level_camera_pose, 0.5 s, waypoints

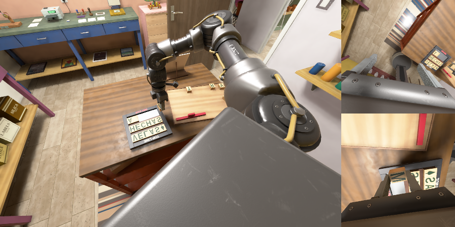R -59 539 480, 1 100 0, 44 0 -90, 42. L -549 177 166, 0 100 1, 73 0 69, 110. Base. Head -43 53. Camera 1491, -1 79 61, 100 1 0
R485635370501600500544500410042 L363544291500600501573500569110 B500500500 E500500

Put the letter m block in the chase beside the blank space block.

R461639362500600500540500408034 L363544291500600500573500568110
